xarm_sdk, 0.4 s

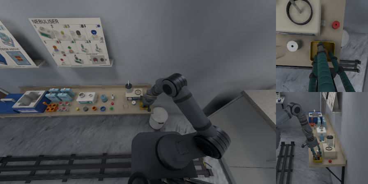R 486 85 37, 30 9 -95, 70 -70 16, 51. Camera 15 167 841, 61 -2 -79, -3 -100 0
arm.set_servo_cartesian([485.9, 84.6, 37.2, 170.6, -15.8, 47.5])
arm.set_gripper_position(340)

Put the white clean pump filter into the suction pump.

arm.set_servo_cartesian([486.0, 84.7, 59.5, 170.7, -15.5, 48.0])
